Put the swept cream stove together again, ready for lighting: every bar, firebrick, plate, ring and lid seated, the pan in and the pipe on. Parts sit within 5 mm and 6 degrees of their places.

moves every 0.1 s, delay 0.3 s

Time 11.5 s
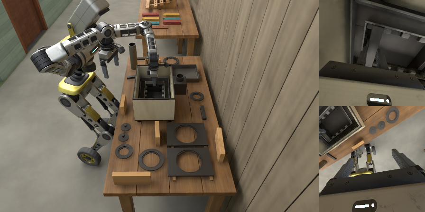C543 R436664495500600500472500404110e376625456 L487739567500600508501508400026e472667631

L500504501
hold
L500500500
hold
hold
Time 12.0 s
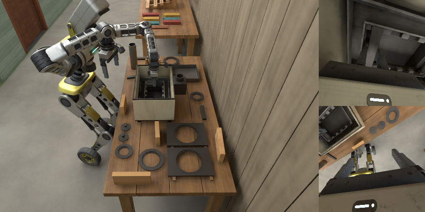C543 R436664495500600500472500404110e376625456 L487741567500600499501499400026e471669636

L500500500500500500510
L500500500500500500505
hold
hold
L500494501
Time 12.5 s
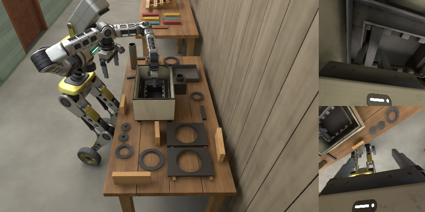C543 R435664495500600500472500404110e376625456 L487741567500600499502499400031e471669636

L499483501
L499468503500498500500
L499454506500495500500
L496446512500491500504
L494445521500485500500e490472521
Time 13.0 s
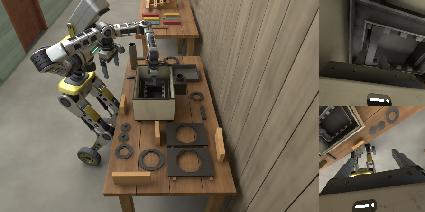C543 R435664495500600500472500404110e376625456 L487734568500600499503499400031e470666638

L492454530500479501500
L489470537500474501500
L488483540500471501500
L488490541500470501500
L488495541501470501500
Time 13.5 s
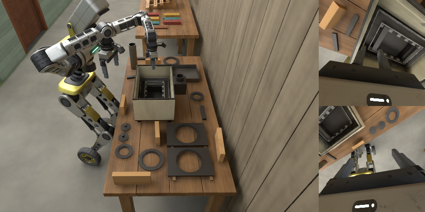C543 R435664495500600500472500404110e376625456 L483709581501600498535498406035e464654652

L488498542501470501500
L489500542500470500500
L489500541500470500500
L488500541501470501500
L488501541501470501500
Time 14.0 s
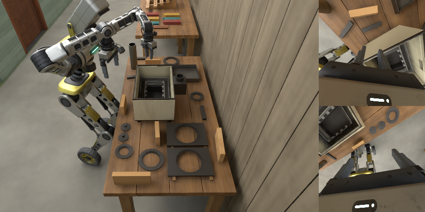C543 R435664495500600500472500404110e376625456 L476706606501600498583498445035e451657672

L488501541500470501500
L488500541500470500500
L488500542501470500500
L488500542501471501500
L489500541500471501500
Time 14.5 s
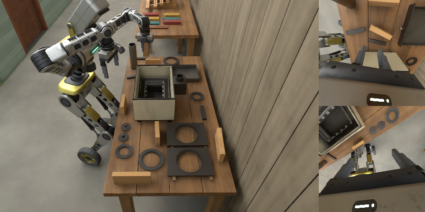C543 R435664495500600500472500404110e376625456 L470706626500600499600499493035e432665687

L488500541500470500500e463520510
L488501541501470500500e465521508
L488503541501471501500e467517505
L488505541500471501500e463509504
L488507542500470500500e462501502
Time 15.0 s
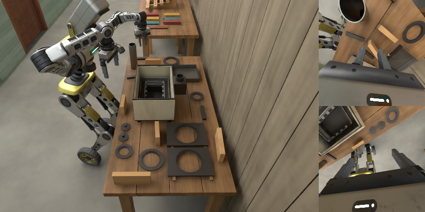C543 R435664495500600500472500404110e376625456 L462706651500600499585500553035e411675694

L489511542501470500500e462494501
L489518541501470501500e461487500
L489530538501473500500e465487497
L491545533501477500500
L492556528500480500500
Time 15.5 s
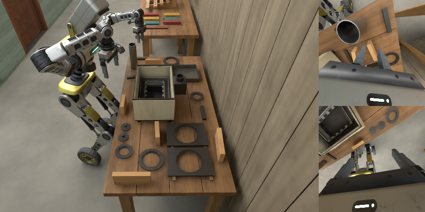C543 R435664495500600500472500404110e376625456 L456713674500600499542501591035e390675695

L493560525500482500500e489503497
L494558522501484499500e494505499
L495555519501486499500e501503500
L495545515500489500500e502506500
L497531511500492499500
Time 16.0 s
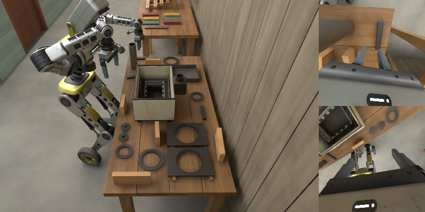C543 R435664495500600500472500404110e376625456 L451744689500600500508500600035e381674694

L498519506500495500500
L500507502
L500501500
hold
hold
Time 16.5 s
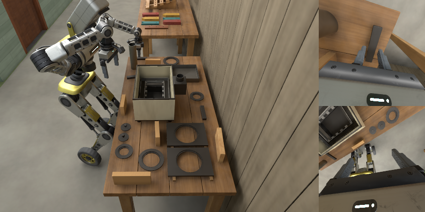C543 R435664495500600500472500404110e376624456 L450756693500600500497500600035e383675694

hold
L501509501
L501517501500501499500
L501518501
L500514500
L500508501501500500500
L500503500501500500465
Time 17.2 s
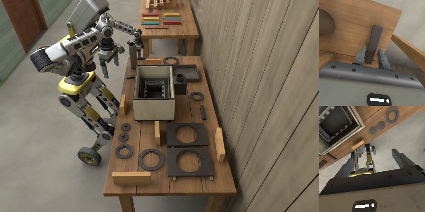C543 R435664495500600500472500404110e376624456 L450762693500600500498500600035e385676694

L500500500
hold
hold
L500498500
L500488498e494503499
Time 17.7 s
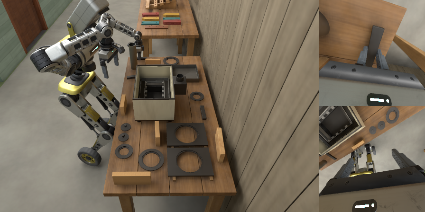C543 R435664495500600500472500404110e376624456 L450764693500600501498499600026e386676695

L501475496
L502460492
L504447487e490495498
L504440483e492498498
L505438481499500500500e497496500
L505438480e506498501
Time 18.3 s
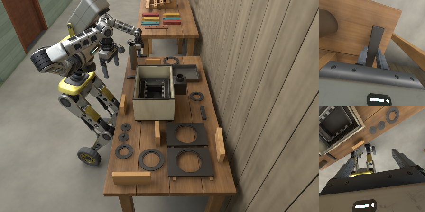C543 R436663495500600500472500404110e376625456 L451748690500600501498499600026e381675694

L505438479e511498503
L506439476e518493504
L507444469
L511456457
L514472446499500501500
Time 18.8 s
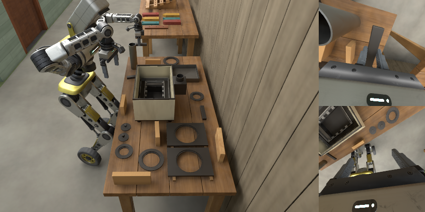C543 R435664495500600500472500404110e376625457 L454715679500600500498500600026e384673695

L515485439
L515494436499500501500
L515500436
L516504436499500501500
L516505435e562496474
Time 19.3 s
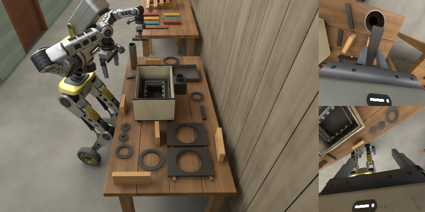C543 R435664495500600500472500404110e376625456 L461701650499600500498500600026e410669695

L516504435
L515503435499500500500
L515505435
L516505436498500500500
L516505436e542498447
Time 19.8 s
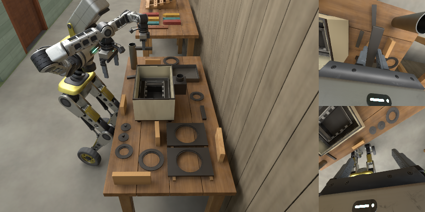C543 R435664495500600500472500404110e376625456 L469703615498600499498501600026e444667680

L516505435499500501500e536496446
L516507436
L516513437499500500500
L515521440
L514530444
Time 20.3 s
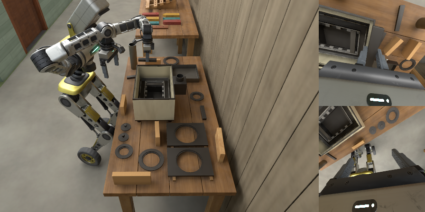C543 R436663495500600500472500404110e376625456 L477706584496600498499502600026e466667651

L514536449499500500500
L512539455
L511537462
L508530473499500499500
L506521484
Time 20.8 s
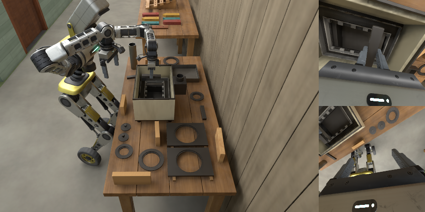C543 R436664495500600500472500404110e376625456 L485724551495600497499503600026e472674623

L504511494
hold
hold
hold
hold
